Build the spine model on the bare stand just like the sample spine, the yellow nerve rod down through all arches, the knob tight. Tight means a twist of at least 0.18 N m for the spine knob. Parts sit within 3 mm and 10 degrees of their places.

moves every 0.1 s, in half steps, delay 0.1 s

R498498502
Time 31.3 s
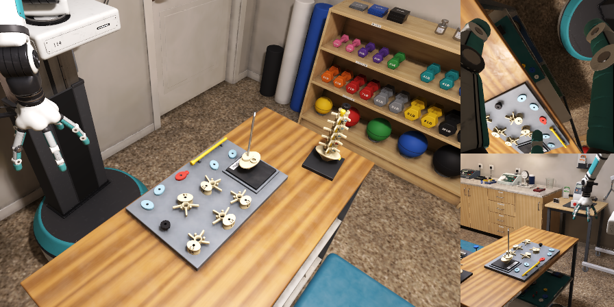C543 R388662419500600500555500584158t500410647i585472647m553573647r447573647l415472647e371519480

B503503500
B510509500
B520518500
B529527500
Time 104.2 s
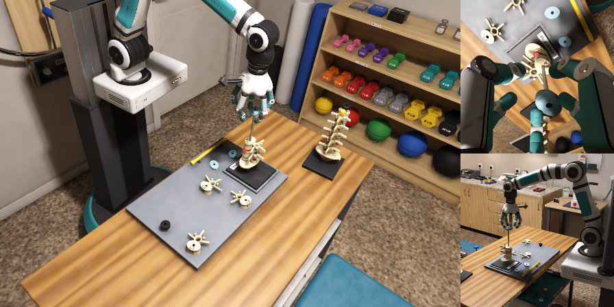C543 R525658468499600501565500576057t500464647i534489647m522529647r478529647l466489647e444565520

hold
R498500500
R498506500r511499498
R498514500r511499497
R498516498
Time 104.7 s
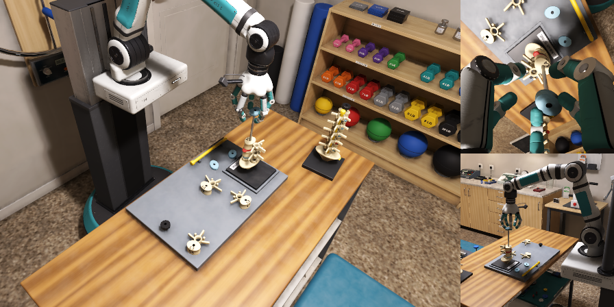C543 R525659468499600501565500576057t500464647i534489647m522529647r478529647l466489647e444565520

R498514498
hold
R496502500
Rm489498497
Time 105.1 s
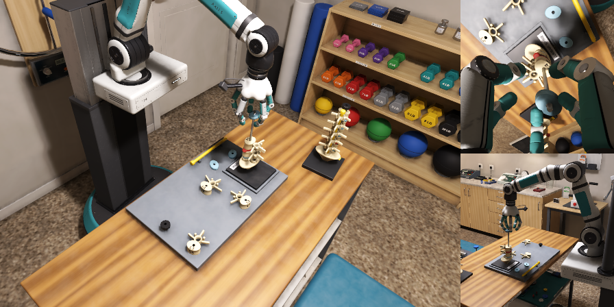C543 R526662468499600501565500576057t500464647i534489647m522529647r478529646l466489647e445565519

hold
Rr511499498
R496504498502500498500
R496518498506500495500r512499498
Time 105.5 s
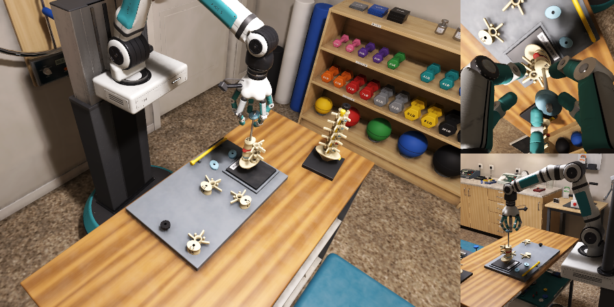C543 R525662468499600501565500576057t500464647i534489647m522529647r478529646l466489647e445565519

R496538498511500489500r512499497
R496554496520500482500
R493564495526500477500
R496568496528500477500m489499497r512499497
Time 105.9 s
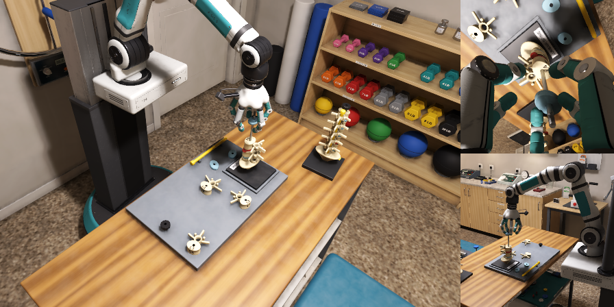C543 R525670468506599510565488576057t500464647i534489647m522529646r478529647l466489647e446566517

R496564498524502479500
R496556498513502489500
R496546500504500496500
R498532502
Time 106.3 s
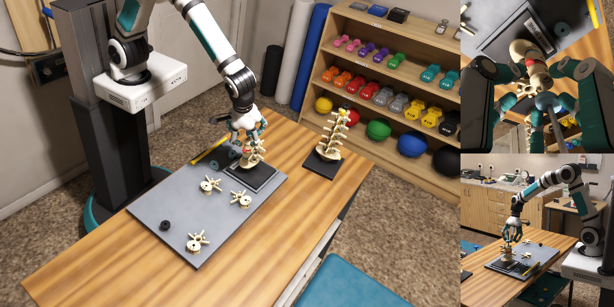C543 R525683468520595525562468572057t500464647i534489647m522529646r478530646l466489647e449570509

R496520500t500497500i503499500m490501498r510501498l497499500
R496508498t500493500i506498500m493505498r508505498l494498500
R493502495t500490500i509497500m496509499r505509499l490497500
R491498493t500489500i511496500m499512499r502512499l485495500
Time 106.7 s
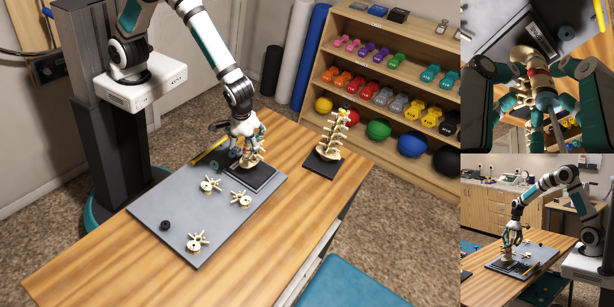C543 R525688468520595525562468572060t500461647i536488647m522531646r478531646l465489646e450571508

R489498491t500489500i512496500m503514499r498514499l482493500
R489496489t500489500i512496500m506515499r495515499
R489494489t500489500i511496500m508517499r491515499l490496500
R489494489t500491500i509497500m511507501r489508500l494498500
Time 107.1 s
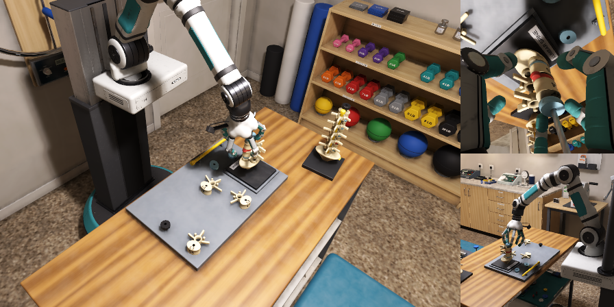C543 R523689466520595525562468572088t500448647i549484647m524546645r477546646l448483646e450571507

R491496491m509500501r490500501
R493498495m506495501r494496501
hold
hold
